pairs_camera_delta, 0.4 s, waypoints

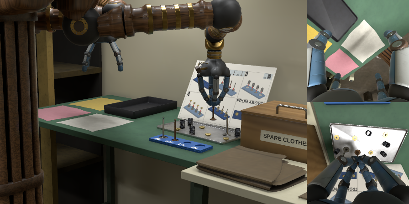R 247 -2 2033, 0 98 19, -6 -19 98, 1, tips 0 -10 179, 9 0 179, 0 11 180, -12 0 179. L -229 -166 2248, 0 98 20, 75 13 -65, 195, tips 0 110 179, 110 0 179, 0 -110 179, -110 0 179. Base. Camera 1377, 0 -98 -20

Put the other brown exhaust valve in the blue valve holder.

R: position x=-42 y=+12 z=-64 rotation rx=-0.1 ry=-0.1 rz=+0.2 grip=-1 thumb thumb_x=+0 thumb_y=+12 thumb_z=-7 index index_x=-15 index_y=+0 index_z=-9 middle middle_x=-1 middle_y=-17 middle_z=-10 ring ring_x=+16 ring_y=+0 ring_z=-10 | L: position x=+0 y=+0 z=-1 | base forward=+0 left=+0 turn_left=+0.0
